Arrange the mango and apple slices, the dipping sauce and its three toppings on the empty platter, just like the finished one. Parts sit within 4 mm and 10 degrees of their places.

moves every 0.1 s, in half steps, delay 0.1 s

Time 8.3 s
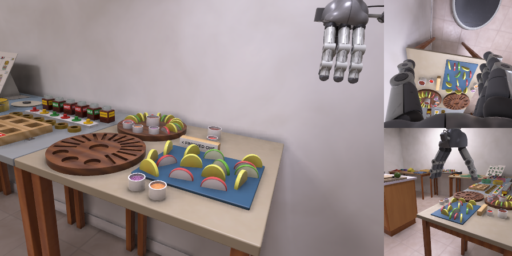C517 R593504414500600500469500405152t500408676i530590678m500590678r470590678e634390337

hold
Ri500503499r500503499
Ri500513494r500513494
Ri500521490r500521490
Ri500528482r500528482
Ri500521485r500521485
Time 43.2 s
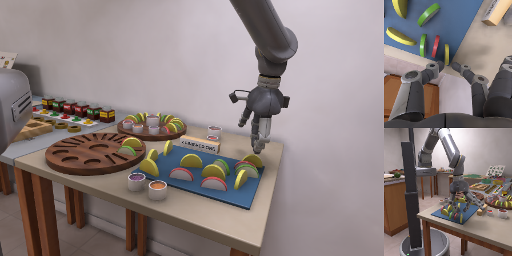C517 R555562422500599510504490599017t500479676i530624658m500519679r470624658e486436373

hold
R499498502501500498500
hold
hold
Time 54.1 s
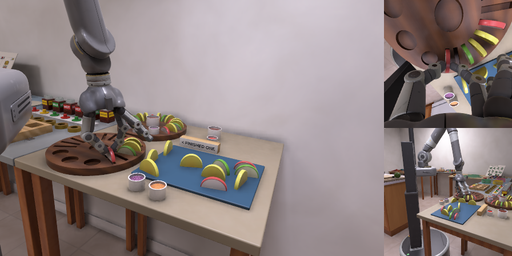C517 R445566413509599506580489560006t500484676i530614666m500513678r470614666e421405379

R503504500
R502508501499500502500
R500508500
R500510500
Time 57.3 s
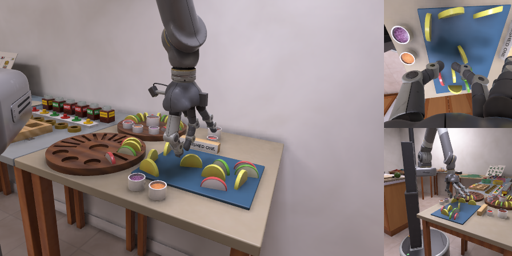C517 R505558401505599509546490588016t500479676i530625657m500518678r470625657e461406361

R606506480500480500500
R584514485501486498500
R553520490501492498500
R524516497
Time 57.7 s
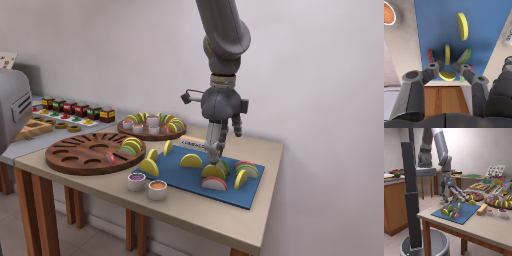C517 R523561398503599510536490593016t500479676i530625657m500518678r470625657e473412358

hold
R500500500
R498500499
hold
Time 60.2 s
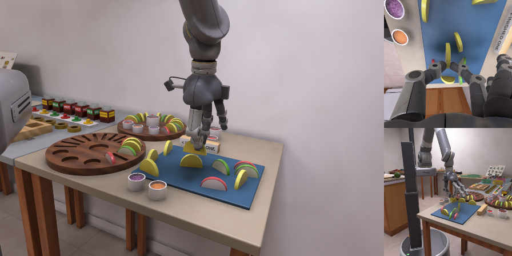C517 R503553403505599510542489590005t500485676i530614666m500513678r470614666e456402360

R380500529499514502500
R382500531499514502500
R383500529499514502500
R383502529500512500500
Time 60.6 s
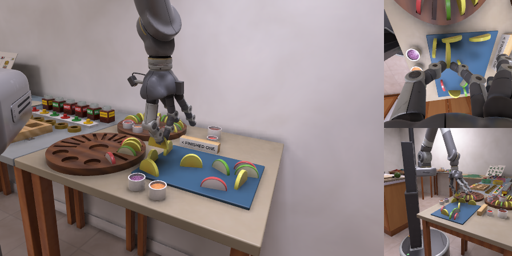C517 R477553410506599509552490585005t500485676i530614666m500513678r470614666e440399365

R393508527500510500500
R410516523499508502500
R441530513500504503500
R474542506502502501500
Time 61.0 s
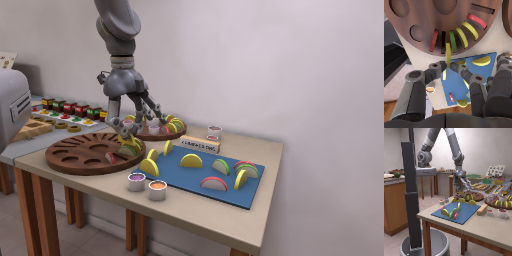C517 R455556415506599508558490581005t500485676i530614666m500513678r470614666e429400370

R493544502
R499540502
R500524500
hold
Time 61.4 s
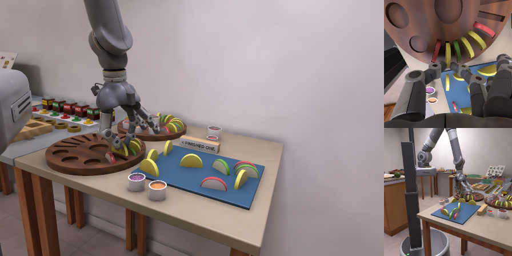C517 R454565416506599508559490580005t500485676i530614666m500513678r470614666e432405377

hold
hold
hold
R501502498502500501500
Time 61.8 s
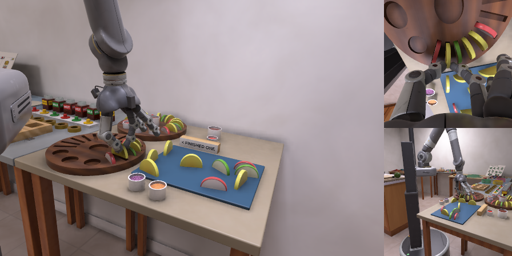C517 R454565416506599509558490580005t500485676i530614666m500513678r470614666e432405377

R501504498505500504500
R500506500
R500508500
R500510500
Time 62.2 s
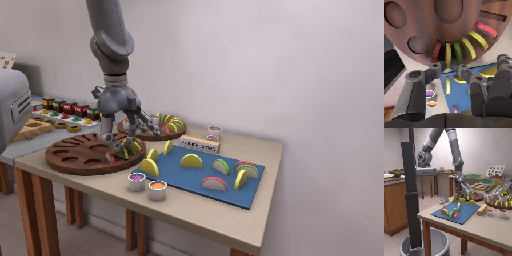C517 R454566416504599511559489580005t500485676i530614666m500513678r470614666e436405377

R500510500
R500508500
R500506500m500497499
Rt500501500m500499500
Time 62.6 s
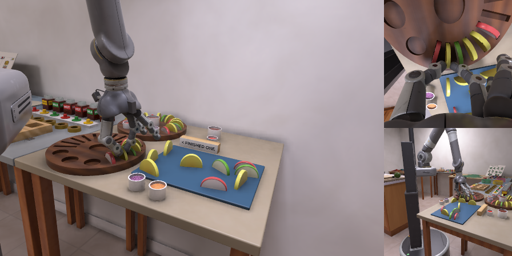C517 R454568416504599511559489580005t500485676i530614666m500513678r470614666e436406378

Rt500499500m500501500
Rt500498500m500502500
Rt500496500m500503500
Rm500503500
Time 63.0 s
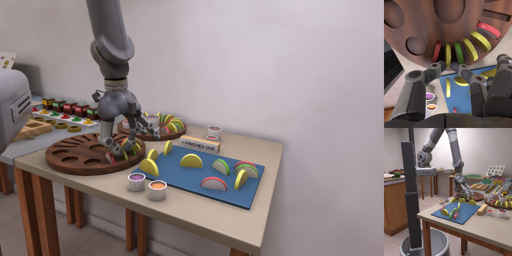C517 R454568416504599511559489580008t500483676i530614666m500515678r470614666e437406378

Ri500501499r500501499
Ri500506495m500501500r500506495
R500496500i500508493r500508493
R500482500i500509493r500509493
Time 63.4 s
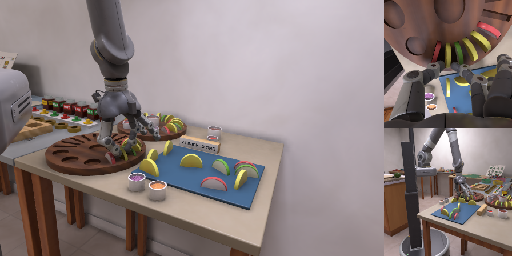C517 R454568416504599511559489580014t500481676i530616664m500517679r470616664e436406378

R501464498t500499500m500501500
R514458493i500504497r500504497
R531464485498496499500
R563476472497490500500
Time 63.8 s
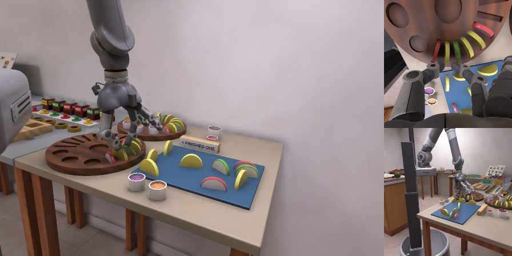C517 R456561415505599511558489580015t500480676i530624658m500518679r470624658e435401371

R591486462499486502500
R607494455500482500500
R610500452498480499500e567506468
R608500453498478499500e564510468
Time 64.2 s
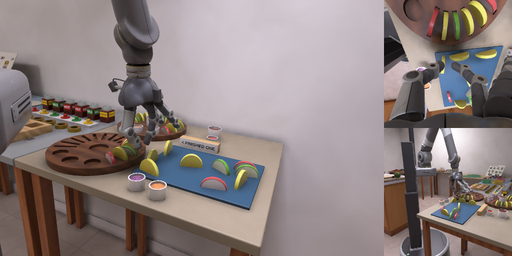C517 R476558406503599510548489587015t500480676i530624657m500518679r470624657e449401363

R608500453498476499500
R611500450500478497500
R610502452500480497500
R604504455500482497500
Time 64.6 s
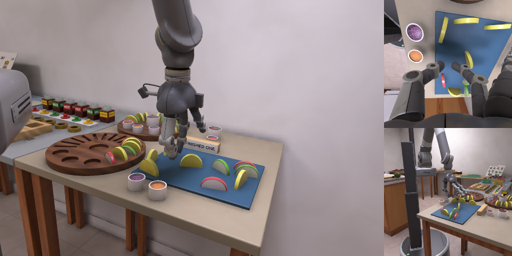C517 R500558395503599510532490594015t500480676i530624657m500518679r470624657e464404354

R596508458498484499500
R571516469500488500500
R542522481501494498500
R518514491
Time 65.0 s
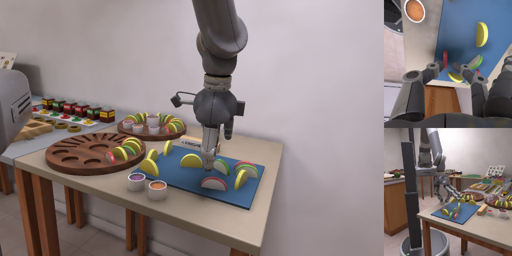C517 R518561387501599510522490597015t500480676i530624657m500518679r470624657e475409348

hold
hold
hold
R499518502
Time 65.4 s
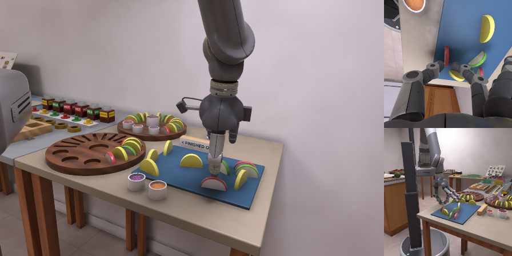C517 R519562386502599511521489597015t500480676i530624657m500518679r470624657e475409348

R499536502
R500542500
R500534500t500505499m500494499
R500518500t500506499
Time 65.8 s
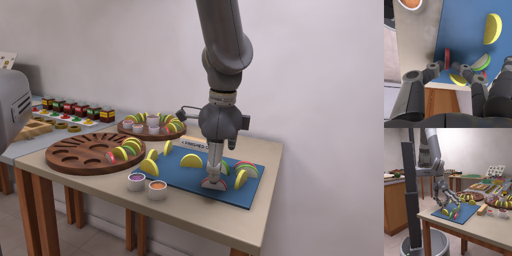C517 R519568386502599510522489597015t500480676i530624657m500518679r470624657e479413350

Rm500494500
Rt500505500m500495500
Rt500502499i500499501m500496498r500499501
Rt500501499i500495504r500495504
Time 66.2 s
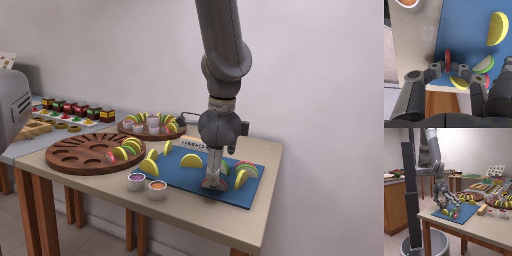C517 R519571386502599510522489597007t500484676i530624657m500514679r470624657e480415351

R500496500i500494505r500494505
R498478499i500494505r500494505
R498458499i500494505r500494505
R497444500
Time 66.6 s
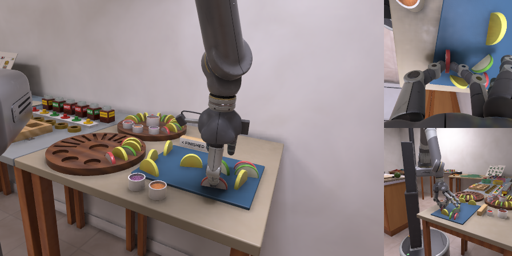C517 R519567386503599511522489597007t500483676i530618662m500513678r470618662e477412350

R493440505499502502500
R473452522499506502500
R449470541500512500500
R423484560500520500500
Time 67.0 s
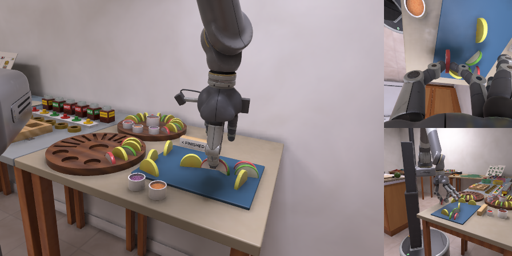C517 R515556389503599510525489596007t500483676i530615665m500513678r470615665e468405350

R405492571500526500500
R401498573497530500500
R405500571499532502500
R408500571500534500500e449496541
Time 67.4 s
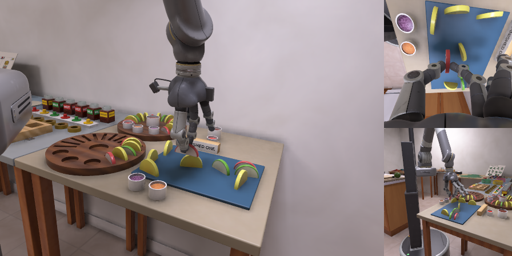C517 R495555405505600509544490589007t500483676i530615665m500513678r470615665e453402362

R409500570500536500500e456498533
R409500570500536500500e457502532
R405502571500538500500e453506536
R407500573502540501500e441508542
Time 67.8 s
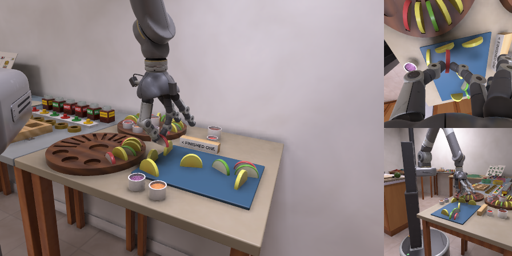C517 R475555420507599507566490574007t500483676i530615665m500513678r470615665e443403370

R404500573502540501500e430510545
R402500574501538498500e426514544
R400500575500538500500
R400500578502538501500
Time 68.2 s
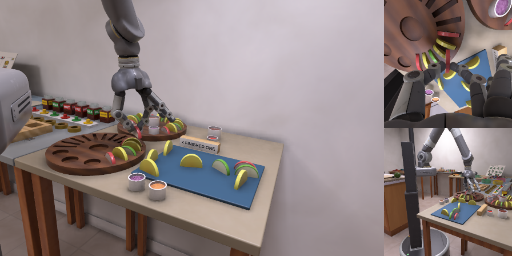C517 R454555437509599505585490551007t500483676i530615665m500513678r470615665e427406380

R400502578500536500500
R402510574500532500500
R412528567501526498500
R432542552503520500500
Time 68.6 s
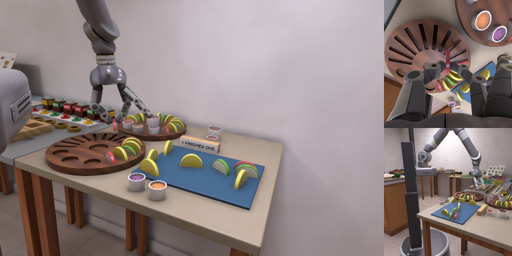C517 R432557454510599502596490527007t500483676i530615665m500513678r470615665e412414390

R461548530502514501500
R485542511502508501500
R499522502
hold
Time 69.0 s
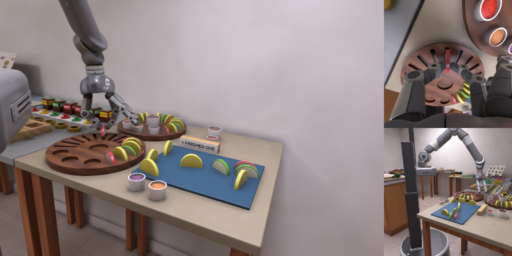C517 R425566459510599501598489517007t500483676i530615665m500513678r470615665e407421396

hold
hold
hold
R503504500498502506500
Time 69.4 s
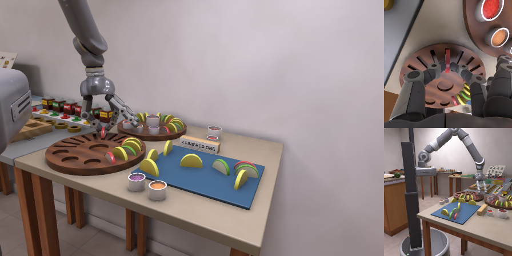C517 R425566459510599502598490518007t500483676i530615665m500513678r470615665e408421396

R504508501498502512500
R507508501
R502508501500500503500
R497510500t500502499m500498499
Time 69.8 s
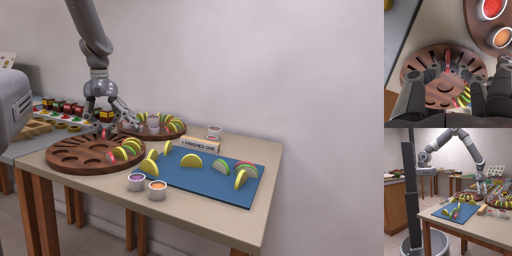C517 R426568459505600501598495517007t500483676i530615665m500513678r470615665e412422397

R500512500
R501510498
Rm500498500
Rt500501500m500499500
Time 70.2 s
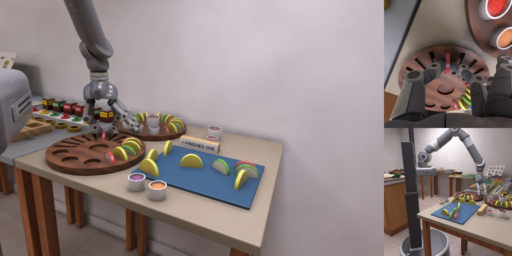C517 R425570459505600501598495517007t500483675i530615665m500514678r470615665e412423398

R500500500t500499500m500501500
Rt500497500m500502499
Rt500496500m500503500
Rt500497500m500502500
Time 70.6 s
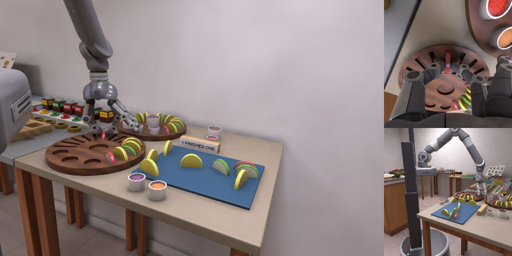C517 R425570459505600501598495517011t500481676i530615665m500516677r470615665e412423398

R500496500i500504497m500502500r500504497
R500478500i500507495m500502500r500507495
R501460498i500508493r500508493
R511450491500502500500i500506495r500506495
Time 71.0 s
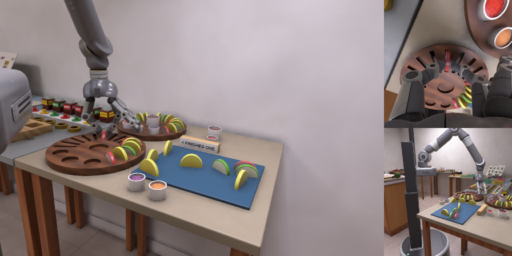C517 R426565459505600501598495517015t500480676i530620661m500518678r470620661e412420396

R527454481500506500500i500505496r500505496
R556468459498514499500
R583482437498520499500e537468469
R596492424500526497500e542472470
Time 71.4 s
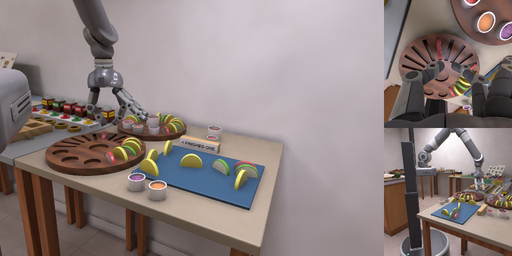C517 R437558450506600501600494507015t500480676i530622659m500518678r470622659e417413389

R602496421498530496500
R600500422498530496500
R600500422498530496500
R600504422498528496500
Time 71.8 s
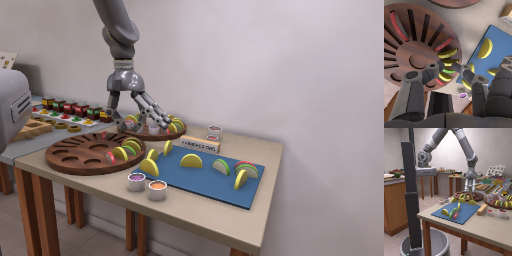C517 R459558433508600499598492484015t500480676i530623659m500518678r470623659e425409383

R592508429498522496500
R568516448500516497500
R542522470500510497500
R519516484498504499500
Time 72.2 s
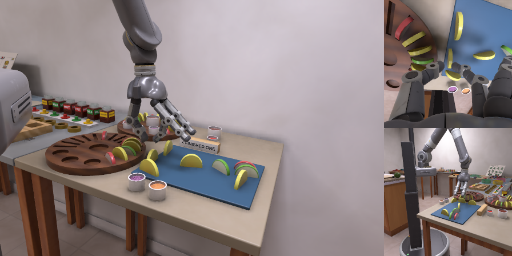C517 R475561421510599497595490472015t500480676i530623659m500518678r470623659e432409383

hold
hold
hold
hold
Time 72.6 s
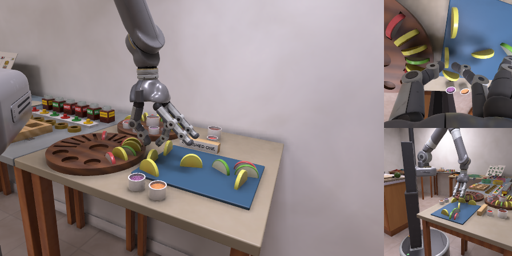C517 R475561420510599497595490471015t500480676i530623659m500518678r470623659e433409383

R500514500
R502528501
R502532501
R502528501t500504500m500497500
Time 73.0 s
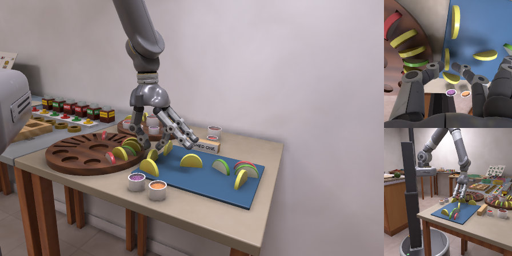C517 R475566420510599497595489472015t500480676i530623659m500518678r470623659e434412386

R498516499m500496500
Rt500504500
Rt500504500m500496500
Rt500504500m500496500
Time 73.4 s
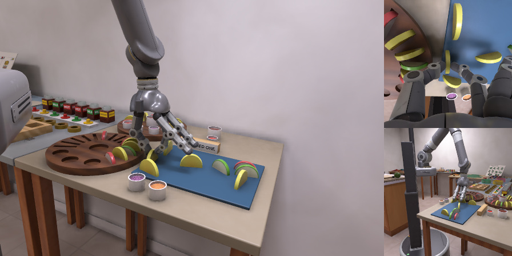C517 R475568420510599497595489472008t500484676i530623659m500515678r470623659e435414387

Rt500501500m500499500
R500496500t500501499i500500499m500497498r500500499
R500480500i500498501m500497498r500498501
R500458500t500503499i500497502m500495499r500497502
R500442500i500499500r500499500
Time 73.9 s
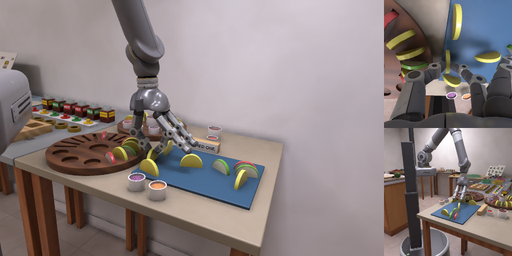C517 R475565420510599497595489472007t500484676i530618663m500514677r470618663e433411384

R496438502500498500500m500496499
R476450516500494500500i500504497r500504497
R449466532499486502500e475482484
R420482550497476500500e467494498
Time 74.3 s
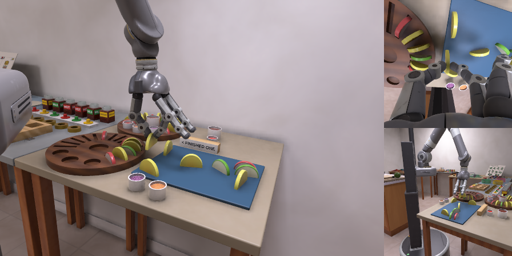C517 R472553423510599498596490475006t500484676i530615666m500513678r470615666e428405378

R403492562498466499500
R393498567500458500500
R391498570502456501500
R392500568500454500500
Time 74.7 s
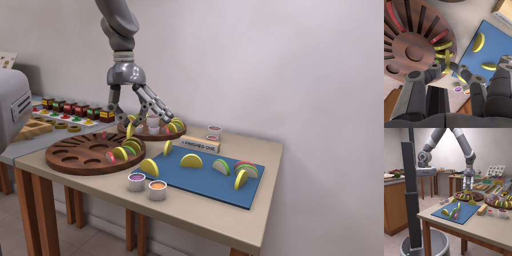C517 R450552437511599500599489502006t500484676i530618663m500513678r470618663e419406380

R393502567500454500500
R392506568502458501500
R399512563500464503500
R422528549500472500500
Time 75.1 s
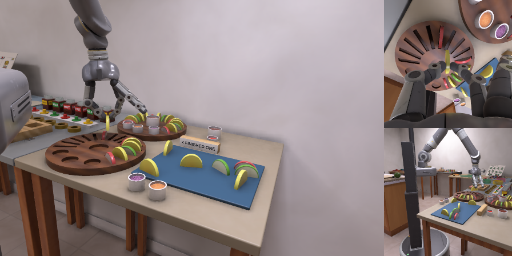C517 R427553452510599503593489534006t500484676i530619662m500513678r470619662e410410386

R449542532502482501500
R476548516502492501500
R495542503
R501526498
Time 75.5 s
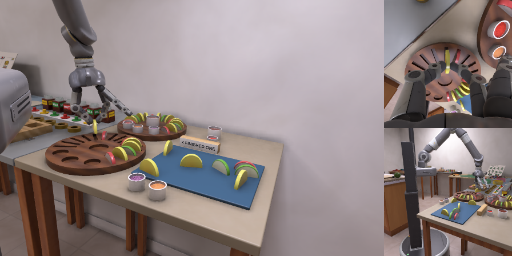C517 R417562458510599504589489545005t500484676i530619662m500513678r470619662e407417393

hold
hold
hold
hold
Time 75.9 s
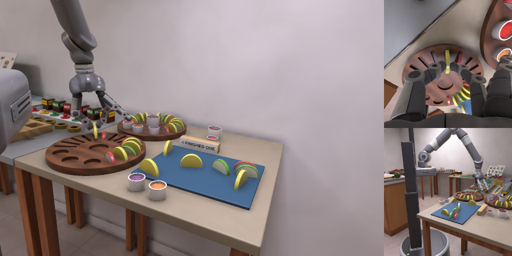C517 R417564458509599504589490545005t500484676i530619662m500513678r470619662e407418393

R502502501499500502500
R503506500
R503508497
R501510498
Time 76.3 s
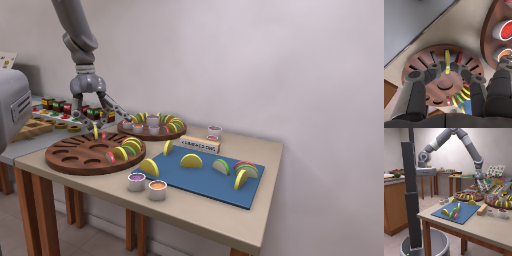C517 R417565458509600504589490545005t500484676i530619662m500513678r470619662e408419394

R500510500
R500512500
R500510500
R500506500m500498499
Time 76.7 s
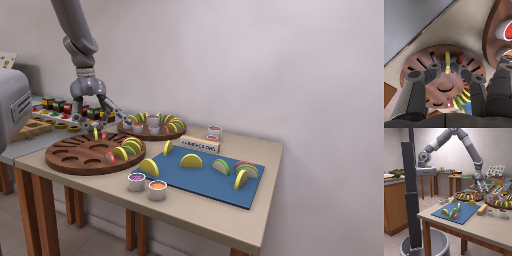C517 R417567458509600504589490545005t500484676i530619662m500513678r470619662e408420395

Rt500501500m500499500
Rt500499500m500501500
Rt500497500m500502500
Rt500497500m500503500
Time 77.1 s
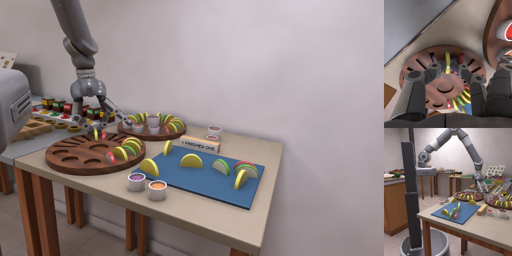C517 R417568458509600504589490545008t500483676i530619662m500515678r470619662e408420395

Rm500502500
Ri500502499r500502499
Ri500504497r500504497
R500496500t500498500i500505496m500502500r500505496
R500480500i500505496r500505496
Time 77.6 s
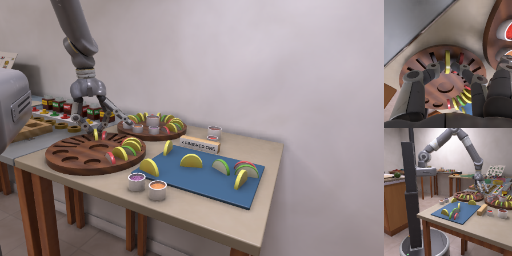C517 R417567458509600504589490545012t500481676i530620661m500516678r470620661e408420395

R504464498
R521460491i500502498r500502498
R544468482
R576480470499498502500
